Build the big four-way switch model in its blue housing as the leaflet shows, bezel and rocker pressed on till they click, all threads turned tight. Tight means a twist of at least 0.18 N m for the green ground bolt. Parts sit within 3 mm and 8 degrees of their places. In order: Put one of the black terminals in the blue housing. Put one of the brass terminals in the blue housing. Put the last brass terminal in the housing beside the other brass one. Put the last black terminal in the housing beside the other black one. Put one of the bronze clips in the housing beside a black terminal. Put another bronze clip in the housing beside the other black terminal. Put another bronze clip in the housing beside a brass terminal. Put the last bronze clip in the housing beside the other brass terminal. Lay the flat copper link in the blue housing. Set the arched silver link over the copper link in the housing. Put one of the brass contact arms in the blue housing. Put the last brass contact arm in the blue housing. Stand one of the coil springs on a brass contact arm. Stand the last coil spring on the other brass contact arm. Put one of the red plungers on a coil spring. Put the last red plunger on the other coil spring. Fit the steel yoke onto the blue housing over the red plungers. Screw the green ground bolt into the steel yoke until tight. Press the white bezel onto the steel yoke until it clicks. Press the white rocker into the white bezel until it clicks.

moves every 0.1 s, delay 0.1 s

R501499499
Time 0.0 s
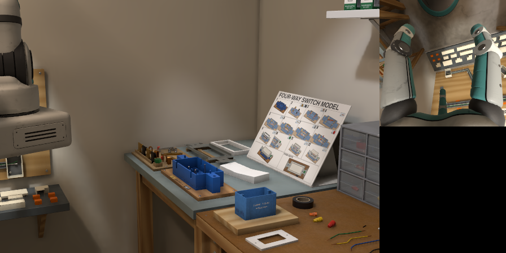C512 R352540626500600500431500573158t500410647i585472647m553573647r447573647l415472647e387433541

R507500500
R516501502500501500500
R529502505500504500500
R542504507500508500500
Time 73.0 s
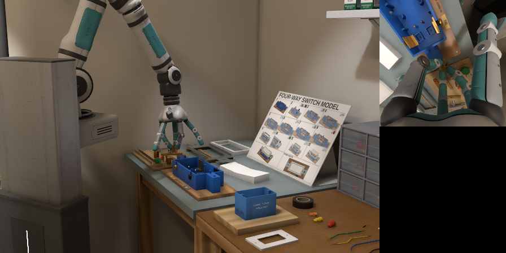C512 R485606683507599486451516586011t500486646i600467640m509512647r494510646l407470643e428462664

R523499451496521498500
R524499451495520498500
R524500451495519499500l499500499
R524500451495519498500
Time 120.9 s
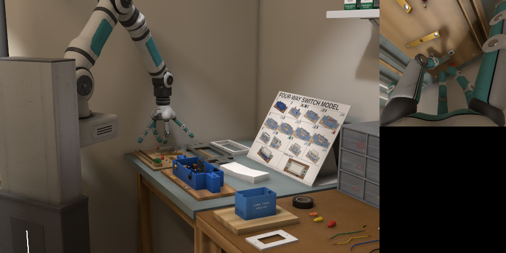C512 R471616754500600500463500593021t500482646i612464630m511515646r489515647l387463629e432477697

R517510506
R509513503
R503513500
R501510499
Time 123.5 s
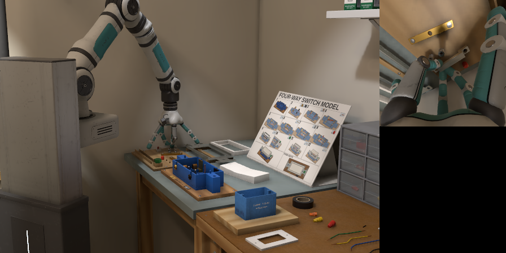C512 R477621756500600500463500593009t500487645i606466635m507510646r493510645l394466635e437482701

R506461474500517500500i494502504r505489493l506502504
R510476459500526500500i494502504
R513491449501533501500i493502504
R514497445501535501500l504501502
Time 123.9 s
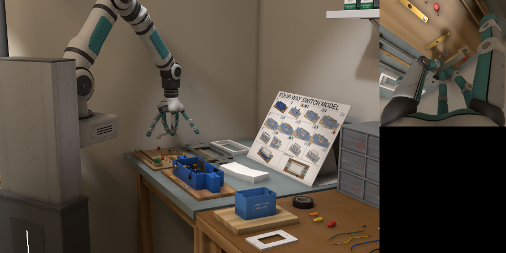C512 R479606746501600500487500599009t500487646i599468640m507510646r493510645l401468641e433472689

R514499444500534500500l505501503
R514499445500534500500i496501502l505502503
R514499445500534501500
R513499445500534501500
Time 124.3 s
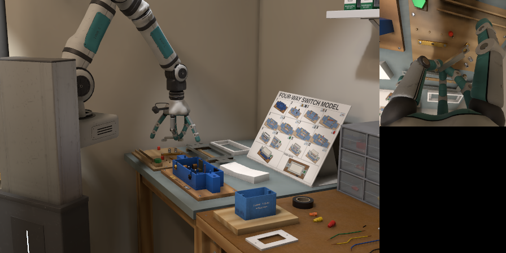C512 R486606722500600502538498592009t500487646i593470643m507510645r493510645l406469643e433467677

R513499445500535500500i498501501m496488493l502501501
R513499445500535500500
R513499445500534501500
R513499445501534501500
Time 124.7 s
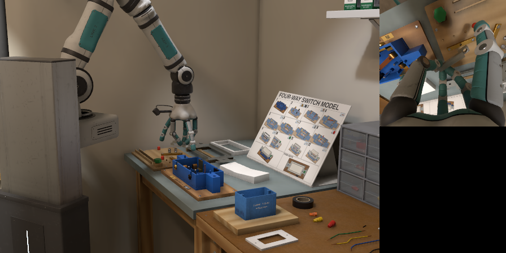C512 R491606699500600503580498560009t500487646i590471645m507510646r493510645l408470644e434464667

R513499445500531501500i499500500r504489493l502500500
R514499445500526500500
R513500445500517500500
R513500445499508500500m496488493r504489494l501500501
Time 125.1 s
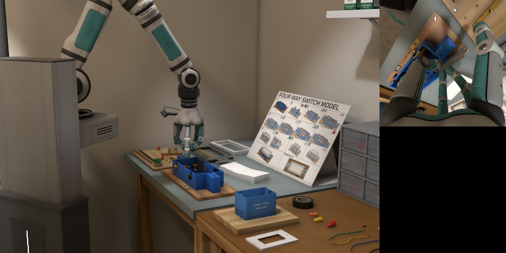C512 R498606675501600504598499518009t500487646i589471645m507510645r493510645l410471645e435464658

R513503448
R512509453499499500500
R509516467
R504521485
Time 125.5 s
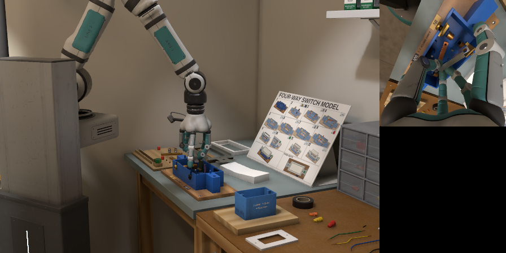C512 R503608653501600504599499511009t500487646i589471645m507510646r493510645l411471645e439465650

R501518497
R499508501
hold
Rm497488493r503488494
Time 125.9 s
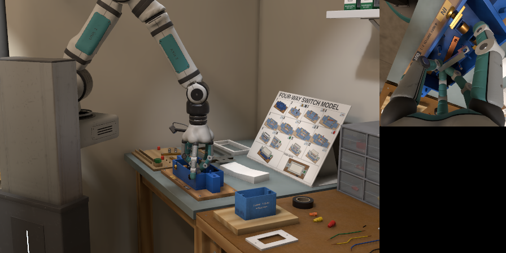C512 R504615649500600504599499512009t500487646i589471645m507510646r493510645l411471646e445468648

hold
hold
hold
hold
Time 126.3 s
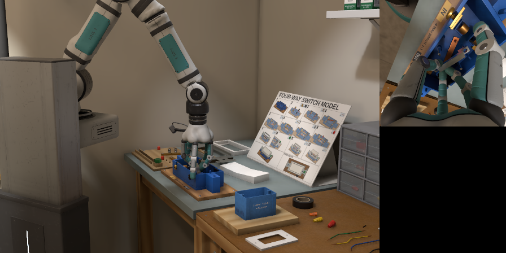C512 R504614649501600504599499512009t500487646i589471645m507510645r493510646l411471646e445468649

R499500501
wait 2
Rm498487493
hold
R500501499502500500500
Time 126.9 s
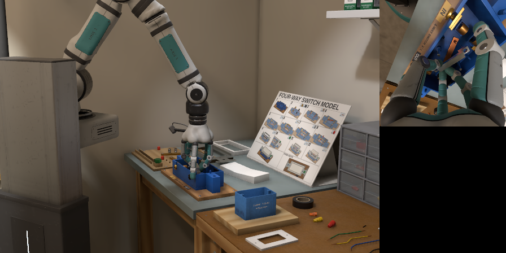C512 R504615649501600504599499512009t500486646i589471645m507510645r493510646l411471646e445468649

R500504499
R499505499502501500500
R499504500
R499504500
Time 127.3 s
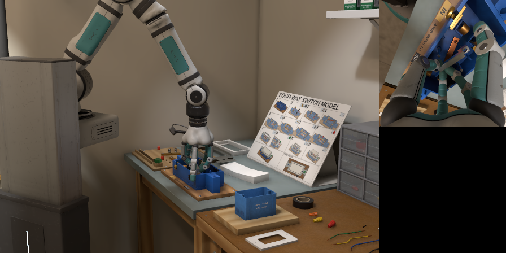C512 R504616649501600506599499511009t500486646i589471645m508510645r493510646l411471645e447469648

R499504500
R499503500r502488494
hold
hold
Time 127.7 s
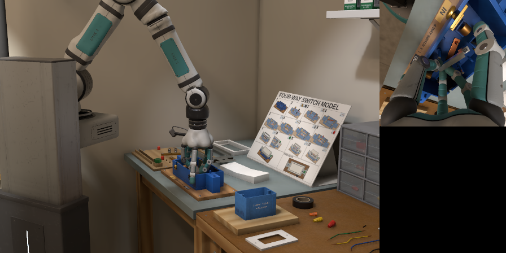C512 R504618649501600506599499511009t500486646i589471645m507510645r493510646l411470645e448470648

hold
Rt500508496m499494497r501494497
R500500500t500499500m500499500r500499500l501500500
Rm500501500r500501500l501500500
Rm501501500r499501500l500501500
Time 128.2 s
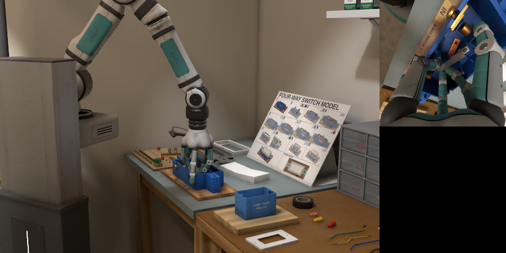C512 R504618649501600506599499511010t500485646i589471645m508510646r493510646l411470645e448470648

Rt500500499l500501500
R499498500m501501499r499501499
R499489500t500499499r498501499
R499479502500499499500t500499500m501501500r499501500
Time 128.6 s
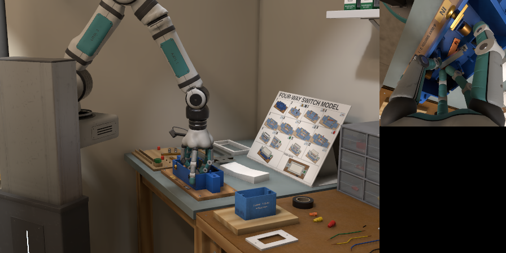C512 R504618649501600506599499511013t500484646i589471645m508511646r492511646l411470645e448470648

R496467510500495499500i507498497m501502501r498502501l493498497
R492463521499491500500i513496492m501502501r499502501l485496491
R487474535499484500500t500499501i513496492m501502501l484496490
R484490547499477500500i513496491l487496491
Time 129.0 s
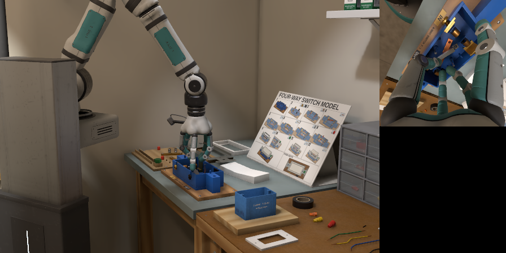C512 R502604655501600505598498521017t500483646i597468641m509513646r490513646l402468640e435463652

R483498552499474500500i510497493l490497492
R482500553499474500500i508497494l492497494
R482500552500474500500i507498495
R482499552500473500500l497499497
